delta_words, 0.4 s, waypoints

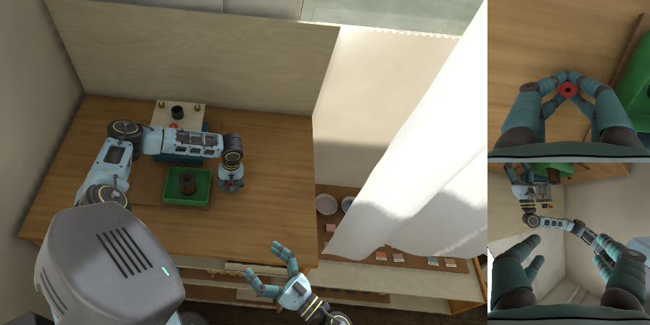R 93 832 274, -71 0 70, -70 0 -71, 80, tips 19 -48 131, 19 48 131, -19 48 131, -19 -48 131. L 8 1036 613, 0 100 0, -100 0 -8, 0, tips 19 6 132, 19 -9 132, -19 -11 131, -19 9 131. Base. Camera 1052, 4 82 57, 100 -5 0

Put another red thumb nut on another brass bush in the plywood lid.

R right 0t500500500i500500500m500500500r500499500 L up 4t500491496i500513494m500512495r500488495 B500500500
